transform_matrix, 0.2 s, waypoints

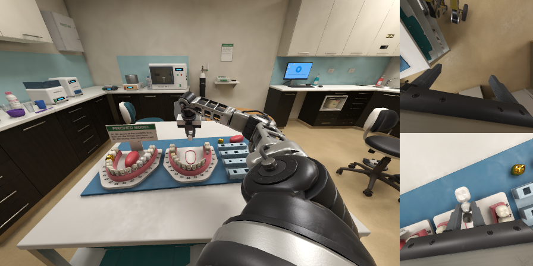R 452 -572 952, 18 -30 -94, -87 -49 0, 22. L 377 298 1240, 0 0 -100, 0 100 0, 110. Base. Head -58 28. Camera 88 -78 1287, 47 -75 -47, -85 -53 0
right matrix: 0.460 -0.870 0.175 0.452 -0.817 -0.492 -0.301 -0.572 0.349 -0.005 -0.937 0.952; gripper: 0.022
left matrix: -1.000 -0.001 0.000 0.377 -0.001 1.000 0.000 0.298 0.000 0.000 -1.000 1.240; gripper: 0.110
base: 0.000 0.000 0.000
head: -1.014 0.488

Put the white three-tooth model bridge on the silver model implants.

right matrix: 0.374 -0.917 0.139 0.394 -0.863 -0.399 -0.311 -0.542 0.340 -0.004 -0.940 0.956; gripper: 0.000
left matrix: -1.000 -0.001 0.001 0.377 -0.001 1.000 0.000 0.298 -0.001 0.000 -1.000 1.240
head: -1.013 0.488
